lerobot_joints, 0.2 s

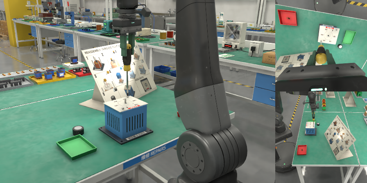R joints 42 22 67 0 90 160, 373 -366 293, 0 0 -100, 38 93 0, 31. Torso joints 347. Base. Camera 86 553 469, 25 -91 -32, -96 -26 1
{"j1.pos": 41.7, "j2.pos": 22.1, "j3.pos": 67.5, "j4.pos": 0.1, "j5.pos": 90.2, "j6.pos": 160.4, "grip.pos": 28, "t1.pos": 347.4, "forward.pos": 0.0, "left.pos": 0.0, "turn_left.pos": 0.0}

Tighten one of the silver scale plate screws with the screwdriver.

{"j1.pos": 41.8, "j2.pos": 22.1, "j3.pos": 66.4, "j4.pos": 0.1, "j5.pos": 91.3, "j6.pos": 158.9, "grip.pos": 19, "t1.pos": 347.3, "forward.pos": 0.1, "left.pos": -0.1, "turn_left.pos": 0.0}
